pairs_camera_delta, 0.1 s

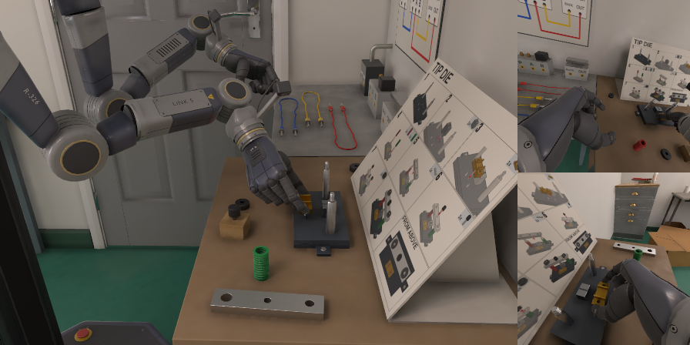R 82 51 825, 64 70 31, -6 45 -89, 31, tips 15 15 124, 15 76 125, 7 45 63, -10 43 56, -22 42 51. L 6 -177 1045, 17 92 -35, -98 12 -16, 31, tips 15 -15 124, 15 -78 125, 6 -44 74, -10 -40 66, -21 -39 60. Base. Camera 468, -3 -89 -45

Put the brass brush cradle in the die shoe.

R: position x=+2 y=-1 z=+1 rotation rx=+0.3 ry=+0.3 rz=+0.5 grip=-15 thumb thumb_x=+1 thumb_y=+19 thumb_z=-3 index index_x=+2 index_y=-18 index_z=-3 middle middle_x=+0 middle_y=+0 middle_z=+0 ring ring_x=+0 ring_y=+0 ring_z=+0 little little_x=+0 little_y=+0 little_z=+0 | L: position x=+0 y=+0 z=+0 grip=+1 thumb thumb_x=+0 thumb_y=+0 thumb_z=+0 index index_x=+0 index_y=+0 index_z=+0 middle middle_x=+0 middle_y=+0 middle_z=+0 ring ring_x=+1 ring_y=+0 ring_z=-1 little little_x=+0 little_y=-1 little_z=+0 | base forward=+0 left=+0 turn_left=+0.0
